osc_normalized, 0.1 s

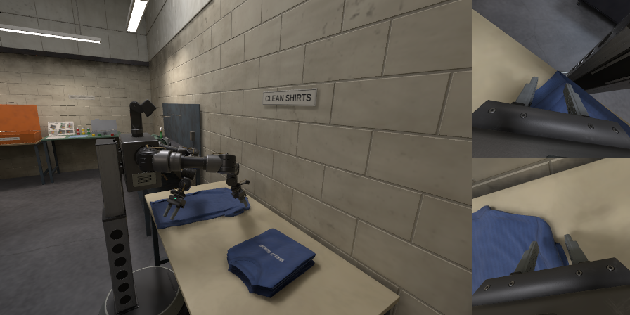R 649 -234 69, 45 -1 -89, -2 -100 0, 52. L 161 -165 66, -60 -28 -75, -43 90 0, 52. Base. Camera -88 -1366 722, 50 83 -24, 86 -51 2

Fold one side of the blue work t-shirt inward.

[0.046, 0.015, -0.085, 0.000, 0.000, 0.000, 0.11, -0.027, -0.009, -0.079, 0.000, 0.000, 0.000, 0.11, 0.000, 0.000, 0.000]
